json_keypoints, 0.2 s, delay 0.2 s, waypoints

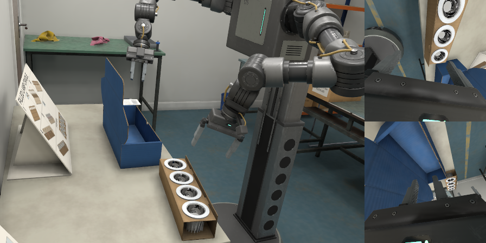R 550 -118 245, 20 51 -84, -95 30 -4, 34. L 432 363 160, 24 -21 -95, 91 -28 29, 110. Base. Camera 922 1206 633, -38 -84 -38, -92 36 11
{"right": {"points": [525.7, -179.3, 345.7, 575.3, -126.7, 246.2, 523.7, -110.3, 243.9]}, "left": {"points": [403.1, 389.1, 273.3, 491.0, 345.2, 178.6, 372.2, 381.8, 140.6]}, "base": [0.0, 0.0, 0.000]}

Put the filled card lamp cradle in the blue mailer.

{"right": {"points": [527.7, -216.9, 358.3, 569.4, -170.7, 252.1, 515.9, -163.3, 248.1]}, "left": {"points": [403.1, 389.5, 273.1, 491.1, 345.6, 178.4, 372.3, 382.2, 140.3]}, "base": [0.1, 0.0, -0.001]}
